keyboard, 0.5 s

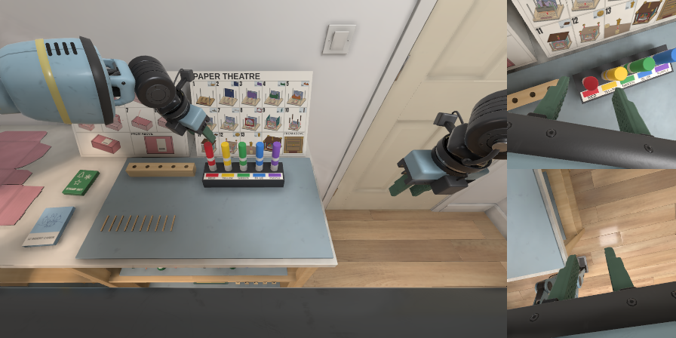R 332 379 257, 0 99 17, 100 0 0, 36. L -145 385 450, 22 91 36, 86 -1 -51, 60. Base. Head 0 50. Camera 1395, 0 77 64, 100 0 0

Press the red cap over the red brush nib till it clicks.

L> a64 r24 s63
